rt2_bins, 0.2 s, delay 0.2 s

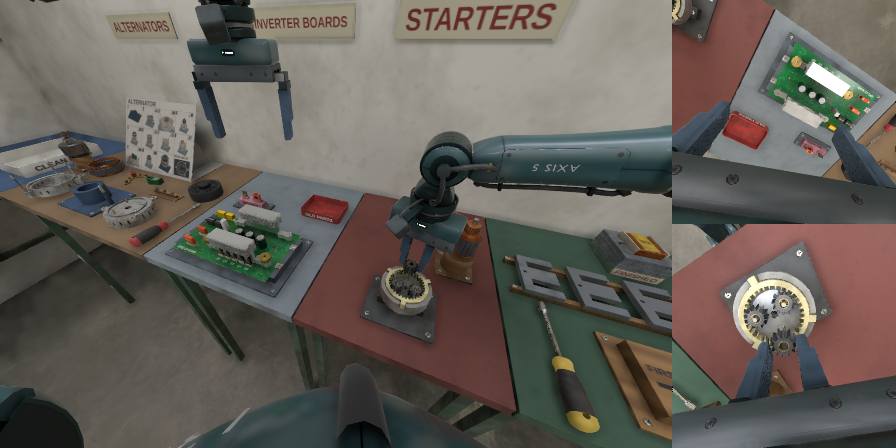R 420 -120 128, 0 0 -100, 54 84 0, 26. L 498 179 343, 0 0 -100, 0 100 0, 110. Base. Camera 114 7 463, 77 6 -63, 8 -100 0

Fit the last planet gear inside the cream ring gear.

0 127 127 126 128 128 126 204 128 128 128 128 128 128 0 128 128 128
